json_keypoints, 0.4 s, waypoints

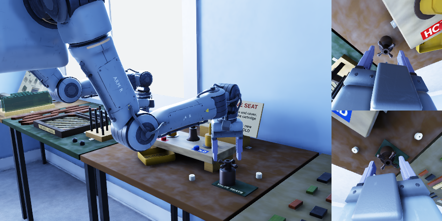R 536 -276 99, 2 0 -100, 70 -72 1, 68. L 613 221 106, 1 0 -100, -74 -67 0, 68. Base. Camera -304 -852 496, 68 70 -23, 71 -70 -4
{"right": {"points": [534.6, -275.9, 219.0, 505.8, -244.8, 98.5, 567.0, -307.7, 99.6]}, "left": {"points": [611.9, 221.0, 226.4, 580.0, 191.5, 106.3, 645.3, 250.1, 106.6]}, "base": [0.0, 0.0, 0.000]}

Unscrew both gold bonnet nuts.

{"right": {"points": [536.5, -245.4, 242.9, 527.2, -214.3, 121.1, 572.5, -276.3, 126.1]}, "left": {"points": [631.6, 192.4, 247.4, 599.7, 176.3, 127.5, 663.6, 207.6, 127.4]}, "base": [0.0, -0.1, 0.000]}
